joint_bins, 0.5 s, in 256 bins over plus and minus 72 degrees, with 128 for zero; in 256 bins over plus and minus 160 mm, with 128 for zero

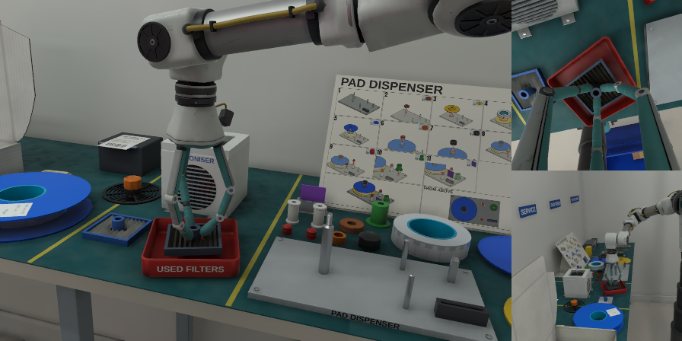R joints 68 48 -99 125 62 -79 -143, 430 -143 46, 0 0 -100, -71 -70 0, 16, tips 0 -15 199, 12 7 199, -12 8 199. Torso joints 426. Base. Camera -164 -382 362, 92 22 -32, 25 -97 6

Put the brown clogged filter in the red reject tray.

127 127 127 126 126 129 128 1 128 128 128 128 128 128 128 128 128 128 128 128 128
